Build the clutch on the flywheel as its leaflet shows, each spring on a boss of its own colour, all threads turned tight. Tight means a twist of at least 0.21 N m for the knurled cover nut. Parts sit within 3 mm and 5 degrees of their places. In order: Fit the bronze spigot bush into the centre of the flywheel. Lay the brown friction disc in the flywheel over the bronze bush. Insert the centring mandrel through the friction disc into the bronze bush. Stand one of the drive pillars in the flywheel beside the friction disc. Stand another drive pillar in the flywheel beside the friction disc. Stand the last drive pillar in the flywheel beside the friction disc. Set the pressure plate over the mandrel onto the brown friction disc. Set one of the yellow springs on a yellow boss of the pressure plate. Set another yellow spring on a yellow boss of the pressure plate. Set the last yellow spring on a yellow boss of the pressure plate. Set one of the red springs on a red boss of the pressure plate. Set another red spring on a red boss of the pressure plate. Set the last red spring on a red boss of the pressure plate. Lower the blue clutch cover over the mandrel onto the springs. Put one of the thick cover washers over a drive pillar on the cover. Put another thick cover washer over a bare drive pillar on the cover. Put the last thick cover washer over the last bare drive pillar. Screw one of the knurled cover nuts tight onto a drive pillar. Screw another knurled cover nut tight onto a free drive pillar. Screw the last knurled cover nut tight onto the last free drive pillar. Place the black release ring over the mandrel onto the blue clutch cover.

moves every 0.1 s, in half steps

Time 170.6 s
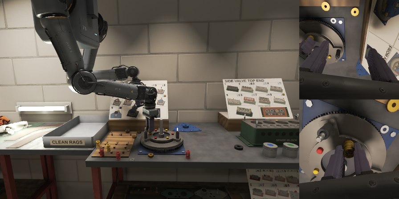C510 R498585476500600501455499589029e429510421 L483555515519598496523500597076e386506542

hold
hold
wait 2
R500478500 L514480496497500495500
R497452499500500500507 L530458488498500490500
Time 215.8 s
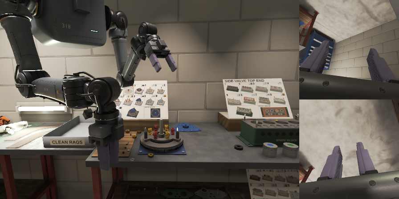C510 R468567361499600501542500591030e391510405 L517501424535580452580501560076e460513509

L523540558504494509500
L530552572507492510500
L530558579508490512500
L532558582508490512500
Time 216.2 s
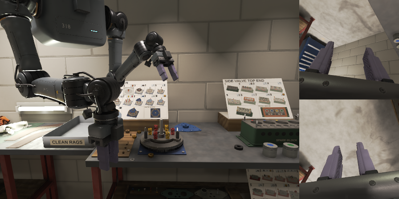C510 R468567361499600501542500591030e391510405 L524512439531585457576505564059e445513507

L535558583508490512500
L534558581510490511500
L534560581510490511500e494498487
L535560583510490511500e506500493
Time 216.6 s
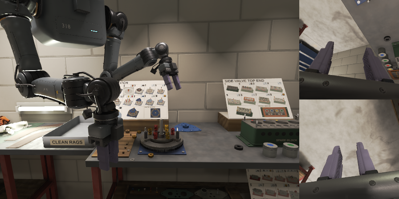C510 R468567361499600501542500591030e391510405 L531525458525590464571508570059e438511500

L535558583510490511500e513502494
L534556581509490509500e523504502
L534556581509490509500e527504505
L534558581510490511500
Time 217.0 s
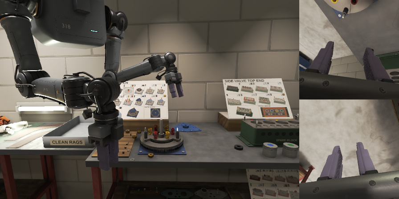C510 R468567361499600501542500591030e391510405 L538538476520594472565509575059e442512499

L534558581510490511500
L532556582509488509500
L532556582509488509500
L531558580511490508500
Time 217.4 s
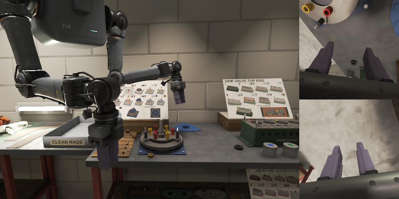C510 R468567361499600501542500591030e391510405 L546551494515597479558509581059e449512498

L534556581511490508500
L532556582511490508500
L532556582511490508500
L532558582511488508500
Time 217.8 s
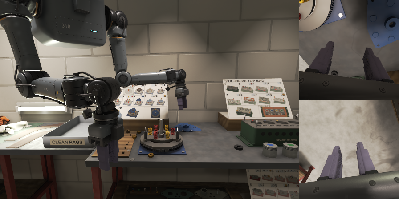C510 R468567361499600501542500591030e391510405 L553564512509599487551506586059e460512501

L533556579511488508500
L533554579511490508500
L531556580511490508500
L530558579510490506500
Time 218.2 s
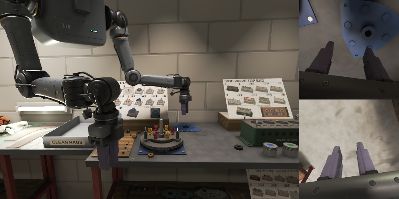C510 R468567361499600501542500591030e391510405 L560577530503600495543503590059e472510506

L524562566507492506500
L519564549506494504500
L512566530505496502500
L507562514
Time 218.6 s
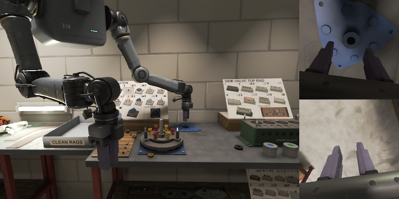C510 R468567361499600501542500591030e391510405 L564592540500600499540501592059e484507511

L503552507503498501500
L501538502
L500520500
hold
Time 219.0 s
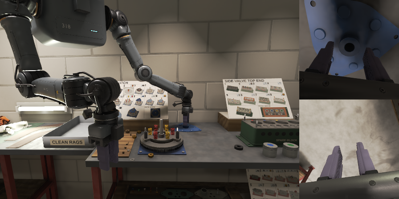C510 R468567361499600501542500591030e391510405 L564598540500600500539500592059e489505512

hold
hold
L498512501
L498526501499500498500
L499526503
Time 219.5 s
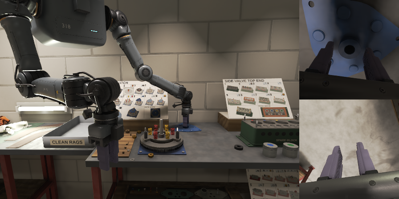C510 R468567361499600501542500591030e391510405 L564601540500600500539500592059e490504512

L499520503
L500510500
hold
hold
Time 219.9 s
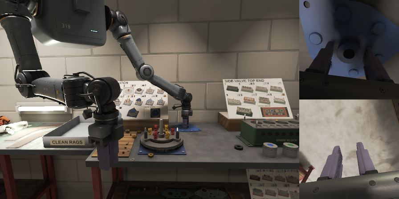C510 R468567361499600501542500591030e391510405 L564604540501600500539500592059e491503513

L500500500500500500460
L500502500500500500460
L500502500500500500460
hold
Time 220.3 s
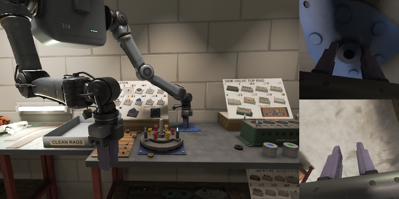C510 R468567361499600501542500591030e391510405 L564604540501600500539500592044e491503513

L500500500500500500460
L500500500500500500490
L500500500500500500490
L500500500500500500490
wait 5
L501478502
L501452502
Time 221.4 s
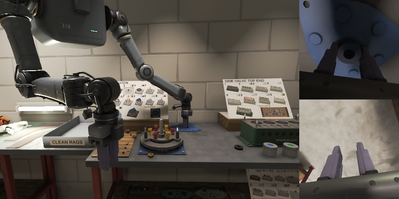C510 R468567361499600501542500591030e391510405 L563603540500600500539500592044e490504513

L505420502
L508394503
L505384502
L501388497
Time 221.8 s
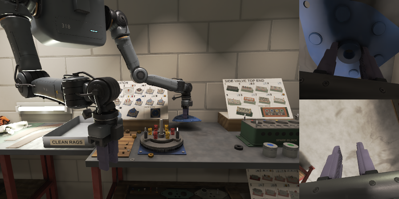C510 R468567361499600501542500591030e391510405 L563583540500600500539500592044e481508512

L488400479499500498500
L472412460498500496500
L454436440497500495500
L444456429497500493500
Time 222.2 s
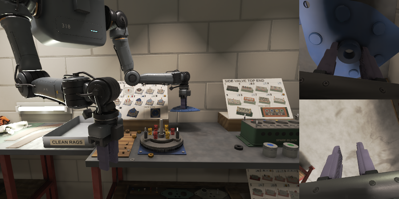C510 R468567361499600501542500591030e391510405 L557566532503600499539500592044e469511513

L439468423497500493500
L439472423497500493500e424506498
L439474423497500493500e427502506
L439472423497502493500e428500512
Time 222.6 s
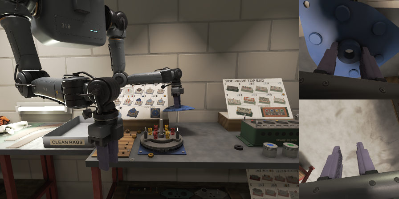C510 R468567361499600501542500591030e391510405 L543560515508600497539500592044e451513512

L437472423497502493500e432496519
L436472422497500493500
L438472421497500493500
L439472423497500495500
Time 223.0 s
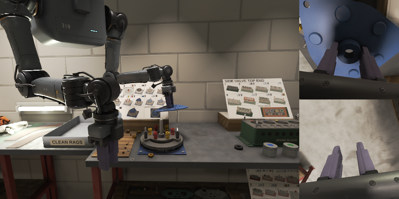C510 R468567361499600501542500591030e391510405 L528556498514599495539500592044e437511519

L442478428497500495500
L447486434497502493500
L462498452
L478508473
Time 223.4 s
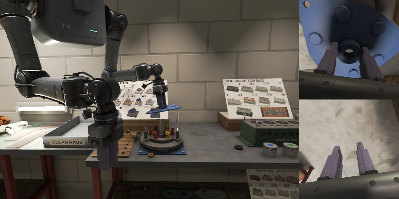C510 R468567361499600501542500591030e391510405 L517554484517598493539500592044e432508529

L495504489499500498500
hold
hold
hold
hold
